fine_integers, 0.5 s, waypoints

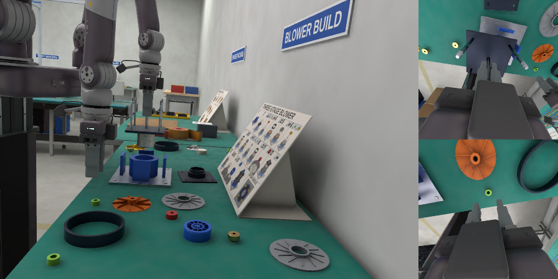R 313 -197 90, -1 0 -100, 29 -96 0, 38. L 318 99 205, 0 0 -100, 29 -96 0, 10. Base. Camera 714 -868 326, -18 97 -18, 97 20 9
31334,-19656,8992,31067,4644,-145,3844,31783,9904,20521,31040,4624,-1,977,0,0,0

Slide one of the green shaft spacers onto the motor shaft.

31838,-19765,2763,31059,4642,-142,3843,33324,5645,19647,31081,4507,-42,18,-2,1,-5
